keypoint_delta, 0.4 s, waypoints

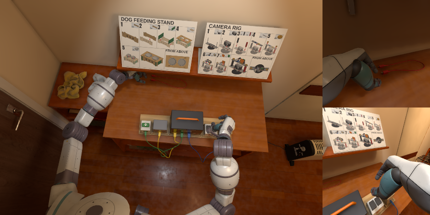R 332 1131 377, -20 86 48, 79 -15 60, 17, tips 21 32 153, 23 85 155, 8 54 93. L -118 1373 793, 57 81 -13, -21 0 -98, 11, tips 21 -36 153, 23 -80 155, 9 -54 93. Base. Camera 2181, 1 93 38, 100 -1 0

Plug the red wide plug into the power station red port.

R500499500496501497503500502t500500500i500500500m500500499 L504502514498500496501500505t500500500i500500500m500500500 B500500500
